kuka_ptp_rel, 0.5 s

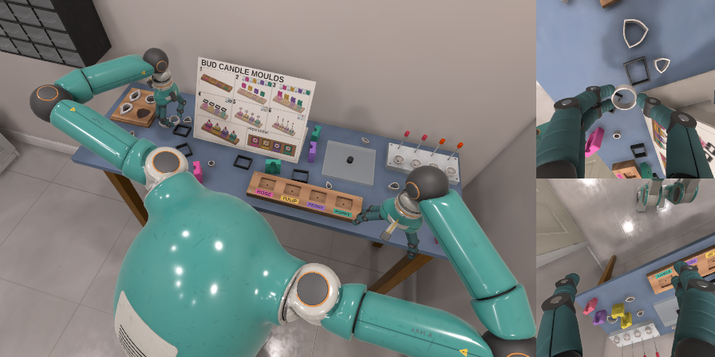R joints 130 103 -67 133 124 -101 -27, 332 -280 211, 0 0 -100, 0 100 0, 126, tips 0 -75 146, 12 74 147, -12 74 147. L joints 109 134 -86 120 -72 83 10, 313 509 105, 0 -1 -100, 100 1 0, 28, tips 0 22 145, 12 -22 146, -12 -23 147. Torso joints 365. Base. Camera -106 -245 929, 44 34 -83, 64 -77 3

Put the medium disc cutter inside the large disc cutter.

R: PTP_REL {A1 0.23, A2 0.03, A3 0.18, A4 -0.07, A5 0.20, A6 -0.22, A7 0.06}
L: PTP_REL {A1 -1.85, A2 -9.01, A3 -8.45, A4 -31.39, A5 2.16, A6 -2.90, A7 -28.15}
L: GRIP(13.0)
SET_torso({t1 -1.2})
